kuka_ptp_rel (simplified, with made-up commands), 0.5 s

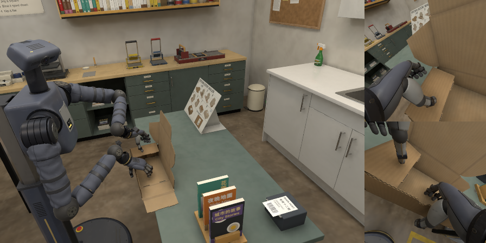R joints -1 14 -39 120 -9 -79 44, 398 -49 818, -2 12 -99, 100 0 -2, 76, tips 15 1 124, 21 91 126, 4 93 123, -12 86 122, -28 88 109. L joints 68 24 -104 118 26 -113 152, 456 97 899, 30 -7 -95, -60 -79 -13, 69, tips 17 -3 124, 21 -87 125, 4 -87 125, -13 -87 121, -27 -89 109. Torso joints 748. Base. Camera 390 -1094 1664, 22 86 -47, 96 -27 -6

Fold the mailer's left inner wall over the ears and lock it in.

R: PTP_REL {A1 0.00, A2 0.01, A3 0.00, A4 -0.08, A5 0.00, A6 0.08, A7 0.00}
R: GRIP(74.0)
L: PTP_REL {A1 -2.51, A2 5.34, A3 3.78, A4 1.71, A5 0.10, A6 6.30, A7 3.27}
L: GRIP(86.8)
L: SET_thumb({thumb_x -2.5, thumb_y 6.9, thumb_z 0.1})
L: SET_index({index_x 0.1, index_y -7.2, index_z 0.7})
L: SET_middle({middle_x -0.1, middle_y -7.5, middle_z 0.3})
L: SET_ring({ring_x -0.1, ring_y -8.1, ring_z 0.7})
L: SET_little({little_x -0.1, little_y -7.2, little_z -2.5})
